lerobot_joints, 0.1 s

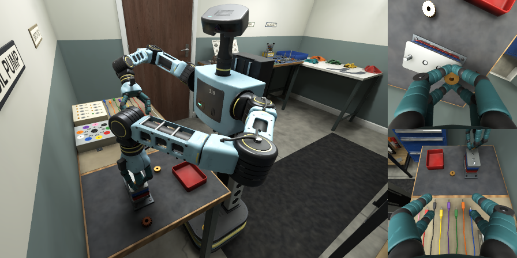R joints 128 67 -117 120 136 -60 42, 412 -116 175, -1 66 -75, 100 1 0, 71, tips 19 -44 130, 19 43 131, -19 43 131, -19 -44 131. L joints 96 43 -89 97 -86 94 167, 506 177 88, 0 0 -100, -40 92 0, 0, tips 19 4 130, 19 -7 130, -19 -7 130, -19 4 130. Torso joints 636. Base. Camera 570 584 546, -45 -71 -54, -86 51 5
{"right_j1.pos": 128.3, "right_j2.pos": 66.7, "right_j3.pos": -116.7, "right_j4.pos": 120.4, "right_j5.pos": 135.6, "right_j6.pos": -59.9, "right_j7.pos": 41.7, "right_grip.pos": 63, "right_thumb_x.pos": 18.6, "right_thumb_y.pos": -43.8, "right_thumb_z.pos": 130.5, "right_index_x.pos": 18.6, "right_index_y.pos": 43.1, "right_index_z.pos": 130.9, "right_middle_x.pos": -18.6, "right_middle_y.pos": 43.1, "right_middle_z.pos": 130.8, "right_ring_x.pos": -18.6, "right_ring_y.pos": -43.6, "right_ring_z.pos": 131.0, "left_j1.pos": 96.2, "left_j2.pos": 43.4, "left_j3.pos": -88.8, "left_j4.pos": 96.7, "left_j5.pos": -85.8, "left_j6.pos": 94.4, "left_j7.pos": 167.2, "left_grip.pos": 0, "left_thumb_x.pos": 18.9, "left_thumb_y.pos": 4.1, "left_thumb_z.pos": 129.5, "left_index_x.pos": 18.6, "left_index_y.pos": -6.6, "left_index_z.pos": 130.1, "left_middle_x.pos": -18.6, "left_middle_y.pos": -6.5, "left_middle_z.pos": 130.3, "left_ring_x.pos": -18.6, "left_ring_y.pos": 4.2, "left_ring_z.pos": 130.4, "t1.pos": 635.8, "forward.pos": 0.0, "left.pos": 0.0, "turn_left.pos": 0.0}

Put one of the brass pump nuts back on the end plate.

{"right_j1.pos": 128.3, "right_j2.pos": 66.7, "right_j3.pos": -116.7, "right_j4.pos": 120.4, "right_j5.pos": 135.6, "right_j6.pos": -59.9, "right_j7.pos": 41.7, "right_grip.pos": 63, "right_thumb_x.pos": 18.5, "right_thumb_y.pos": -43.7, "right_thumb_z.pos": 130.5, "right_index_x.pos": 18.6, "right_index_y.pos": 42.8, "right_index_z.pos": 130.9, "right_middle_x.pos": -18.6, "right_middle_y.pos": 43.4, "right_middle_z.pos": 130.8, "right_ring_x.pos": -18.6, "right_ring_y.pos": -44.0, "right_ring_z.pos": 131.1, "left_j1.pos": 95.8, "left_j2.pos": 43.5, "left_j3.pos": -89.0, "left_j4.pos": 96.9, "left_j5.pos": -86.1, "left_j6.pos": 94.0, "left_j7.pos": 167.3, "left_grip.pos": 0, "left_thumb_x.pos": 18.4, "left_thumb_y.pos": -9.6, "left_thumb_z.pos": 122.2, "left_index_x.pos": 18.6, "left_index_y.pos": 15.9, "left_index_z.pos": 117.5, "left_middle_x.pos": -18.6, "left_middle_y.pos": 16.0, "left_middle_z.pos": 117.6, "left_ring_x.pos": -18.6, "left_ring_y.pos": -18.5, "left_ring_z.pos": 116.6, "t1.pos": 635.8, "forward.pos": -0.1, "left.pos": 0.0, "turn_left.pos": 0.0}
